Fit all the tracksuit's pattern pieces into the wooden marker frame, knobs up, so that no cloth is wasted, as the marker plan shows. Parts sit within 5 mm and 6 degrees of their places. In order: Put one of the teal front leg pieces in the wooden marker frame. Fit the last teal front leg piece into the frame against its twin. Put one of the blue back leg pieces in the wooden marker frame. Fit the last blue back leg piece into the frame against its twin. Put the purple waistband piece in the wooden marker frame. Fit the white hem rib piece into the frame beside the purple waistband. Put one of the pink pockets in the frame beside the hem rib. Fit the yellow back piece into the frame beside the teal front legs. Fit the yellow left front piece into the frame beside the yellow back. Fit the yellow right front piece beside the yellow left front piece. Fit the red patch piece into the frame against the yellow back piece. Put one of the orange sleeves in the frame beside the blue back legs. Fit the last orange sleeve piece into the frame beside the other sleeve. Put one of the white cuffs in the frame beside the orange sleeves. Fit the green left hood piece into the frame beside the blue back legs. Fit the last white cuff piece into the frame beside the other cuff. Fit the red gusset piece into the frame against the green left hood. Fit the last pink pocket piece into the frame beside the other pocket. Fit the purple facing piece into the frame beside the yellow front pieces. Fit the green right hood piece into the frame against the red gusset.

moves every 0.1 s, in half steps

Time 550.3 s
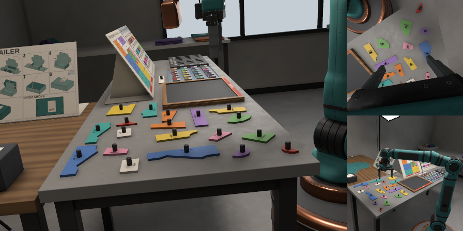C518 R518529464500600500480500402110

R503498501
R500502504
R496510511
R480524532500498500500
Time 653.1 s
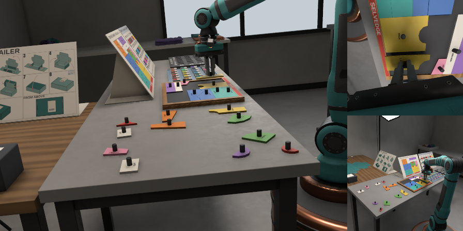C518 R527571611500600500402500478011

R505524496
R503524496
R502520499
R502516499
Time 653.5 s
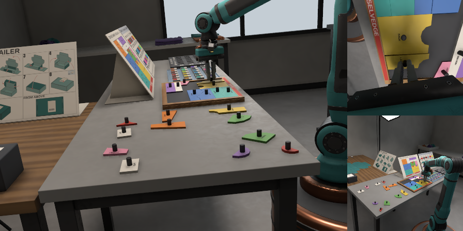C518 R527575610500600500402500478011

R505512496
R506508495
R506508495
R505510496
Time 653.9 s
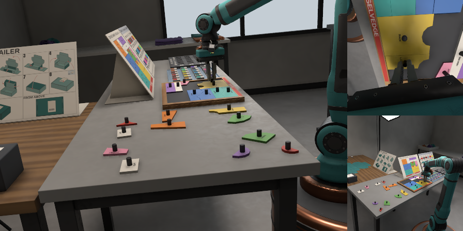C518 R528576610500600500402500478011

R503510496500500500500
R503510496500500500505
hold
hold
hold
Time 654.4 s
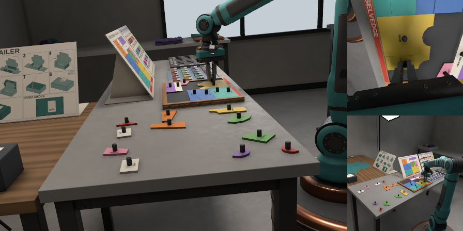C518 R528576610500600500402500478011

hold
hold
R504506498500500500511
hold
R502500499
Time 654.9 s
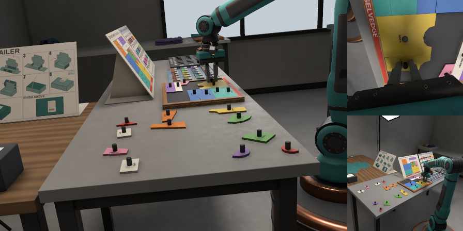C518 R528578610500600500402500478022

hold
hold
hold
R501486497
R501472497
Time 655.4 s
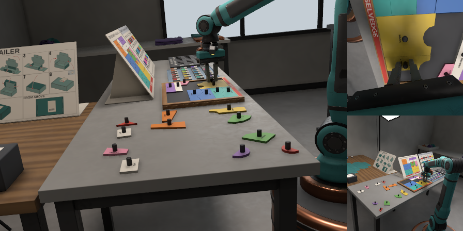C518 R528577610500600500402500478022

R501454488
R504444476500498500500
R504450445500496500500
R504462412500492500500
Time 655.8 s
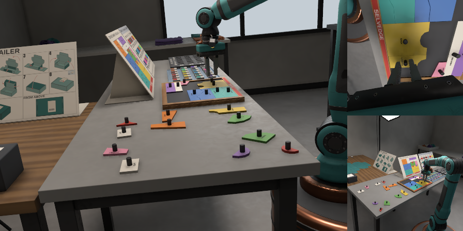C518 R528569606500600500403500477022

R504478378500490500500
R505488358500488500500
R506496346498486501500
R506498342498486501500
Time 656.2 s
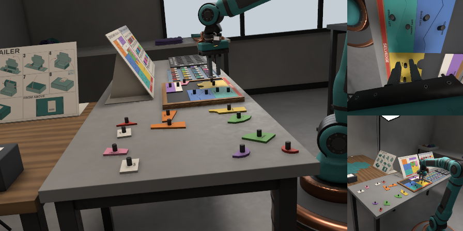C518 R529566584500600501404500471022

R508500341497486499500
R507500339497486499500
R507500339497486499500
R505500340498486501500
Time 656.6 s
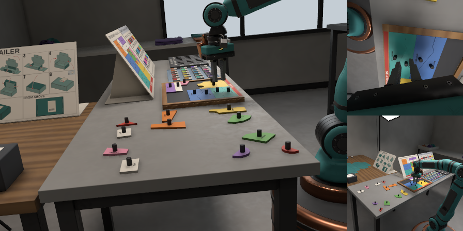C518 R530567556500600501407501463022

R506500342498486501500
R507502344498486501500
R507512353497488499500
R506520369496490500500
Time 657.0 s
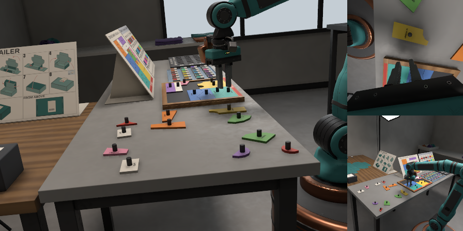C518 R531567530500600502411501455022

R503526401496492500500
R504526434
R503524465
R502520486
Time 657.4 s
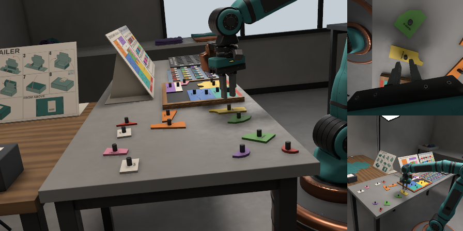C518 R532572516500600500412500452022

hold
R502506499
hold
hold
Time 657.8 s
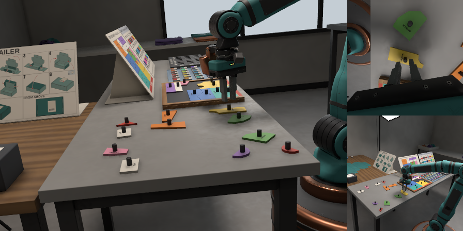C518 R532574516500600500412500452022

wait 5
R503498501
hold
hold
R502510499
R502520499
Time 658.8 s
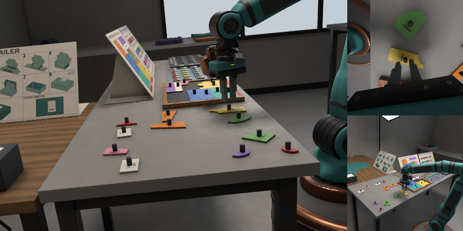C518 R532575516500600500412500452022

R502530499
R502532499
R500526500
R500518500
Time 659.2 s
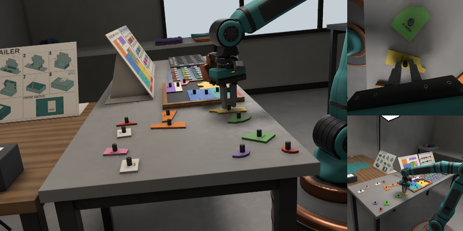C518 R531580516500600500412500452022

hold
hold
hold
R503498501501500502478
hold
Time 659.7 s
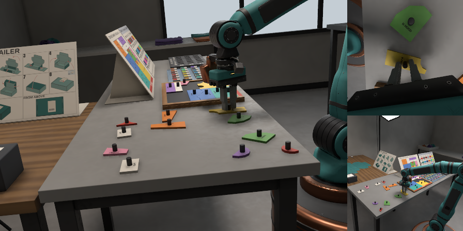C518 R531581516500600500412500452014

hold
R502498499
hold
hold
R501478502
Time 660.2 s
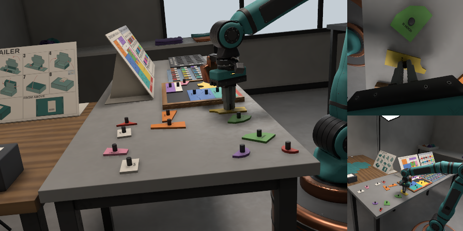C518 R532581516500600500412500452011

R502456504
R502428517
R500416538
R499422576499498498500
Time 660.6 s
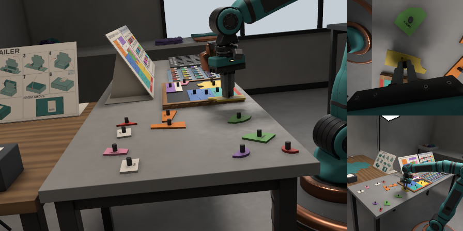C518 R531569519499600500412499452011

R497442610
R499468640502498499500
R497486657
R497496665503498501500
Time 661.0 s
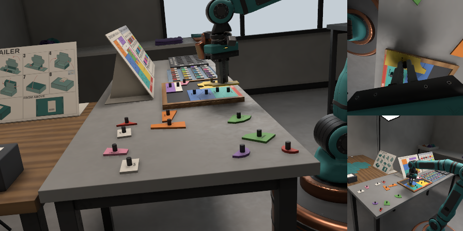C518 R530564543500600499413499451011

R496498668
R496500668504496500500
R496500668
R496500668
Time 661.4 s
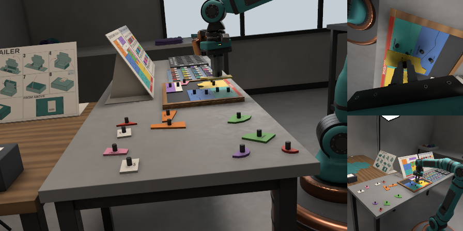C518 R529564571500600499414499449011

R497498670502498499500
R497500670
R496500668502498499500
R497502661
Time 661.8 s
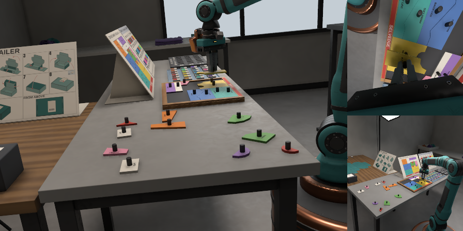C518 R528564600500600499414499449011

R497504650
R499512623503498501500
R499518589
R500522551
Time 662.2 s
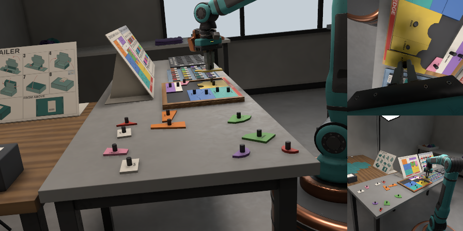C518 R527566620499600499415499448011

R501524521
R501522506502500499500
R500518500
hold
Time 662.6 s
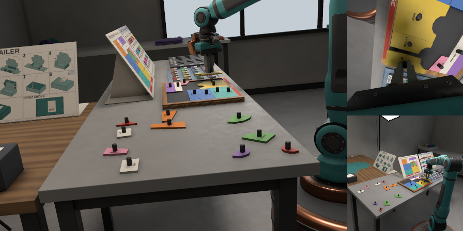C518 R527570622500600500415500448011

R502504499
R502500499
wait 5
R501496497
hold
hold
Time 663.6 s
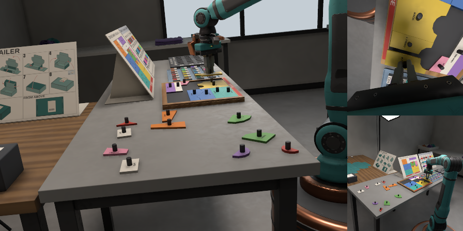C518 R527570622500600500415500448011

R503504496500500500505
R503512496
R503518496
R503518496
